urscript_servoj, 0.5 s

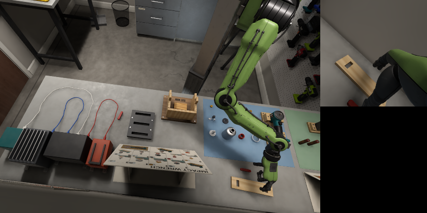R joints -2 39 86 -65 62, 435 -514 87, -2 -11 -99, 56 -82 8, 96, tips 15 -10 124, 24 103 125, 7 104 125, -10 40 66. Torso joints 927. Base. Camera 15 -888 940, -20 43 -88, 84 54 7
servoj([-0.0375, 0.6762, 1.4945, -1.1404, 1.0850])
rq_move(0)
set_thumb([0.015, -0.010, 0.124])
set_index([0.024, 0.103, 0.125])
set_middle([0.007, 0.104, 0.125])
set_ring([-0.010, 0.040, 0.066])
set_torso([0.927])
set_base([0.000, 0.000, 0.0000])

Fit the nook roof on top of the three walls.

servoj([0.1671, 0.6223, 1.1196, -1.0371, 1.1591])
set_base([0.000, 0.000, 0.0002])
